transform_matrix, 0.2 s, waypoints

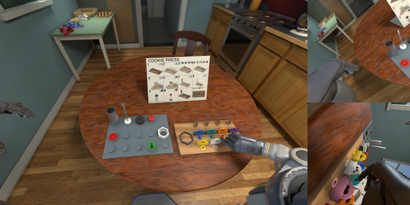R 370 -409 821, 83 2 -56, -2 100 0, 38, tips 16 10 124, 15 83 126, 6 43 74, -10 39 65, -21 38 58. L 322 368 1082, 0 0 -100, -100 0 0, 96, tips 15 12 123, 21 -106 124, 4 -106 125, -13 -107 122, -28 -104 102. Base. Camera 111 -7 1391, 68 -5 -73, -8 -100 0
right matrix: -0.558 -0.019 0.830 0.370 -0.011 1.000 0.016 -0.409 -0.830 0.000 -0.558 0.821; gripper: 0.038; thumb: 0.016 0.010 0.124; index: 0.015 0.083 0.126; middle: 0.006 0.043 0.074; ring: -0.010 0.039 0.065; little: -0.021 0.038 0.058
left matrix: 0.001 -1.000 0.001 0.322 -1.000 -0.001 -0.001 0.368 0.001 -0.001 -1.000 1.082; gripper: 0.096; thumb: 0.015 0.012 0.123; index: 0.021 -0.106 0.124; middle: 0.004 -0.106 0.125; ring: -0.013 -0.107 0.122; little: -0.028 -0.104 0.102
base: 0.000 0.000 0.000

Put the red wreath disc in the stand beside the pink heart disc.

right matrix: -0.685 0.078 0.724 0.377 0.059 0.997 -0.050 -0.365 -0.726 0.008 -0.688 0.832; gripper: 0.037; thumb: 0.016 0.012 0.124; ring: -0.010 0.040 0.066; little: -0.021 0.039 0.059
left matrix: 0.001 -1.000 0.001 0.322 -1.000 -0.001 -0.002 0.369 0.002 -0.001 -1.000 1.082
